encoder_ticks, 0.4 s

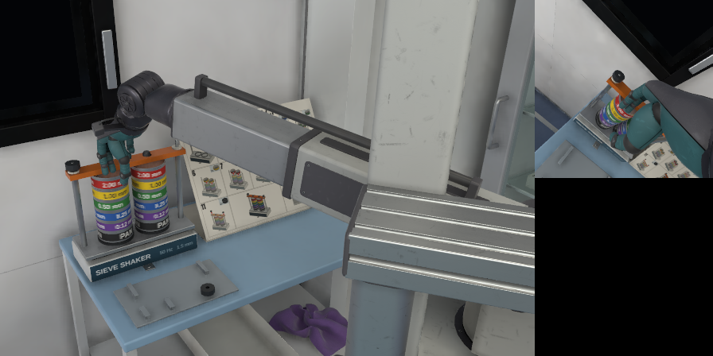R joints -74 97 215 -11 -61 19, 281 770 269, 0 1 -100, 53 85 1, 48, tips 15 16 122, 24 78 123, 6 79 123, -9 31 77, -18 32 68. Torso joints 679. Base. Camera -677 154 814, 86 26 -45, 30 -96 2
1202,3157,215,1922,1349,2261,48,15,16,122,24,78,123,6,79,123,-9,31,77,-18,32,68,679,0,0,2048

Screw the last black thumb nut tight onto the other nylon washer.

1218,3091,148,1914,1408,2276,48,14,16,122,24,79,123,6,80,123,-8,32,78,-18,32,70,679,0,0,2048
